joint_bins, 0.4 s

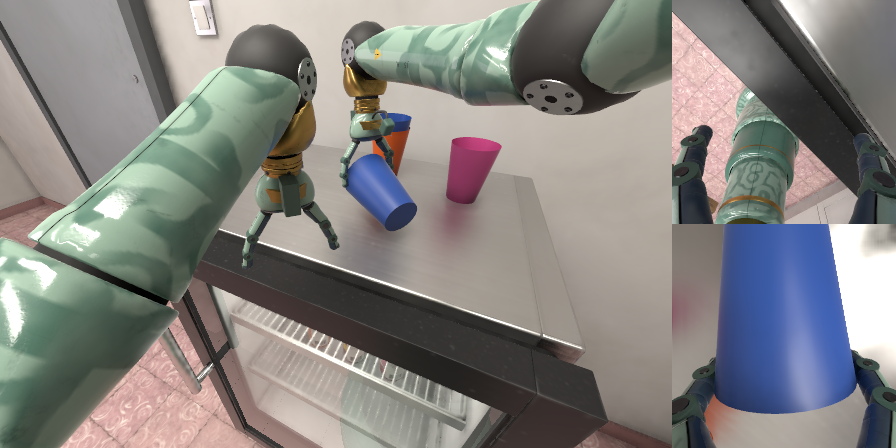R joints 61 24 -47 52 -128 101 101, 481 -216 70, -15 -2 -99, -9 100 0, 70, tips 0 -41 97, 0 40 97. L joints 30 -12 -38 86 9 -115 133, 353 -63 55, 0 0 -100, 0 -100 0, 83, tips 0 50 96, 0 -49 97. Torso joints 481. Camera 116 -31 249, 78 -28 -56, -34 -94 0

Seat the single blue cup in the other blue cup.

120 162 145 209 128 123 158 169 128 128 128 128 128 128 128 128 128 128 128 128 128 255 128 128 128 128 128 128 128
